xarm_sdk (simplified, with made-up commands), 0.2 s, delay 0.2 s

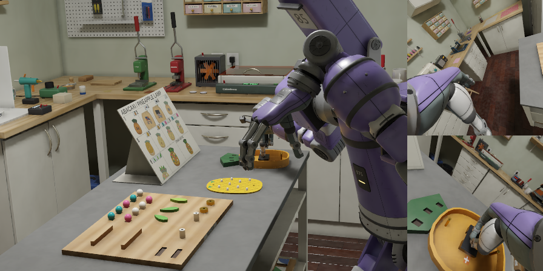R -48 -734 897, 0 -1 -100, -51 -86 1, 0, tips 13 38 121, 19 46 120, 6 44 70, -10 40 62. L 428 237 1219, 0 0 -100, -100 0 0, 96, tips 15 12 123, 21 -106 124, 4 -106 125, -13 -107 122. Base. Camera 954 1235 1569, -35 -90 -26, -93 37 -4
right.set_servo_cartesian([-47.7, -733.7, 897.3, 179.6, -0.4, -30.5])
right.set_gripper_position(0)
right.move_thumb(13.4, 38.3, 121.0)
right.move_index(19.4, 45.7, 119.8)
right.move_middle(6.3, 43.5, 69.9)
right.move_ring(-9.9, 40.3, 61.5)
left.set_servo_cartesian([427.5, 236.9, 1219.3, -179.9, -0.1, -90.0])
left.set_gripper_position(850)
left.move_thumb(15.1, 12.0, 123.1)
left.move_index(21.1, -105.7, 124.2)
left.move_middle(4.0, -106.2, 125.3)
left.move_ring(-12.5, -106.9, 121.5)
base.move(0.0, 0.0, 0.0)

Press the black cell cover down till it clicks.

right.set_servo_cartesian([-48.8, -735.2, 895.7, 179.7, -0.4, -30.5])
right.set_gripper_position(66)
right.move_thumb(15.4, 30.3, 125.0)
right.move_index(16.1, 62.2, 125.5)
right.move_middle(6.3, 43.5, 73.9)
right.move_ring(-9.9, 40.3, 66.5)
left.set_servo_cartesian([426.5, 234.4, 1220.3, -179.9, 0.0, -90.0])
base.move(-0.2, -0.3, 0.0)
